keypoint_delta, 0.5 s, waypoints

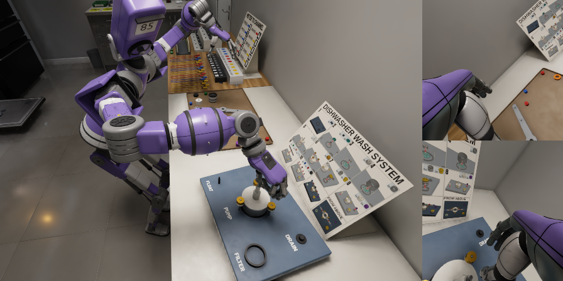R 167 543 394, 0 100 -1, 74 0 -67, 36, tips 15 21 125, 24 72 125, 6 73 125, -10 41 66. L 47 397 1060, 0 100 0, -99 0 10, 96, tips 15 12 123, 21 -106 124, 4 -106 125, -13 -107 122. Base. Camera 730, 0 66 75, 100 1 0

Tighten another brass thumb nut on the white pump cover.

R524542494483501477518501526t500500500i500500500m500500500r500500500 L500500500 B500500500
